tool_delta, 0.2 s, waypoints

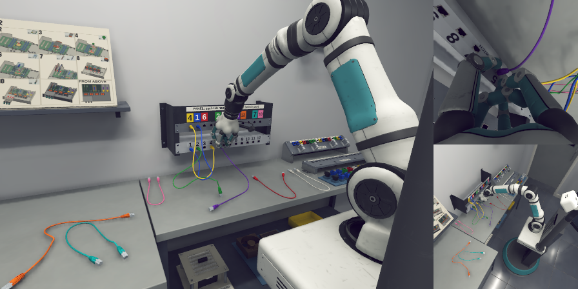R 29 268 961, -19 89 41, -89 2 -45, 28, tips 0 -24 147, -15 5 114, 9 16 144, -18 14 147, 20 7 89. Base. Camera 1308, 0 27 96, 100 -2 0

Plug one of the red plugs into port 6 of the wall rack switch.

R506496480501502501495t500502499i496501493m500499501r508500500l499499504
